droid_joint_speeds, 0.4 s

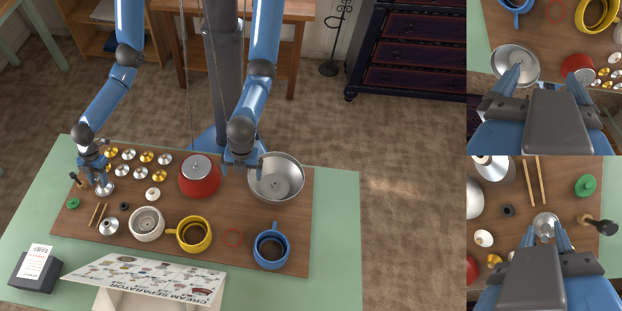R joints 19 16 62 7 -61 -22, 556 -360 91, 30 0 -96, 0 -100 0, 40. L joints -3 19 92 0 -112 3, 543 192 279, 0 0 -100, 0 -100 0, 94. Torso joints 845. Base. Camera 1066 293 1197, -53 -13 -84, -18 98 -4

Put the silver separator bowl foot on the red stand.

[0.00, 0.00, 0.00, 0.00, 0.00, 0.00, 1.00, 0.00, 0.00, 0.00, 0.00, 0.00, 0.00, 0.00, 0.000, 0.000, 0.000, 0.000]
